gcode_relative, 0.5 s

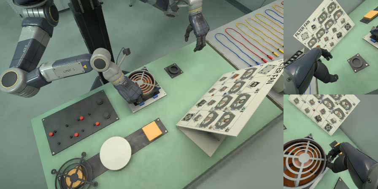R 503 -22 73, -2 8 -100, 92 38 2, 9, tips 14 35 124, 24 59 125, 5 59 125, -10 43 56, -22 42 51. L 423 350 146, 1 0 -100, -100 0 -1, 62, tips 15 -8 124, 23 -85 125, 6 -85 125, -10 -40 66, -22 -39 60. Base. Camera 785 -153 680, -40 24 -88, 51 86 0

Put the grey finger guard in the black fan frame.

T1 G91 G1 X0.3 Y-0.2 Z-0.2 A0.0 B0.0 C0.0 S20.5
T1 M100 (thumb) -1.1 -10.4 2.1
T1 M100 (index) 1.2 9.1 1.1
T1 M100 (middle) 0.0 7.8 1.0
